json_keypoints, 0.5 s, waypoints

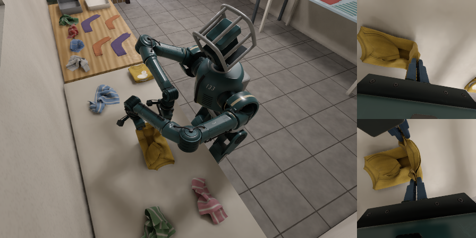R 369 -6 991, 26 -13 -96, -12 -99 10, 5. L 480 -13 992, -6 -13 -99, 1 -99 13, 4. Base. Camera 602 683 1879, -29 -57 -77, -90 44 1
{"right": {"points": [337.6, 10.1, 1105.7, 370.1, 6.8, 989.5, 367.2, -18.1, 992.2]}, "left": {"points": [487.7, 2.9, 1110.5, 480.3, -25.4, 993.5, 479.9, -1.3, 990.2]}, "base": [0.0, 0.0, 0.000]}

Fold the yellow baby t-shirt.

{"right": {"points": [338.7, 58.5, 1102.6, 370.6, 50.6, 986.6, 371.0, 26.9, 990.8]}, "left": {"points": [493.5, 59.5, 1104.6, 480.9, 20.4, 991.3, 483.6, 42.4, 985.7]}, "base": [-0.2, 0.0, 0.000]}
